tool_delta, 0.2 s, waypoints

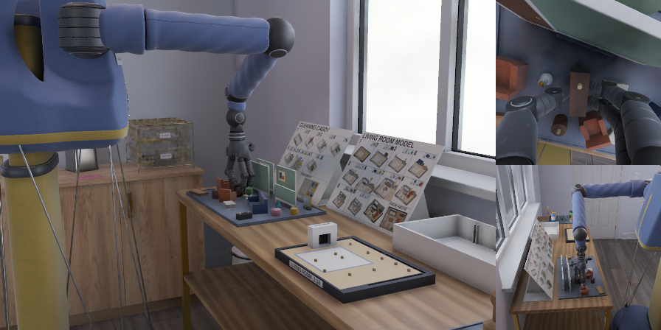R -43 459 2104, 2 100 -2, 64 -3 -77, 25, tips 0 -24 177, 15 23 178, -15 24 178. Base. Camera 508, 0 18 98, 100 2 0

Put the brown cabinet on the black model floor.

R500499497500500500483t500513494i500490496m500489496
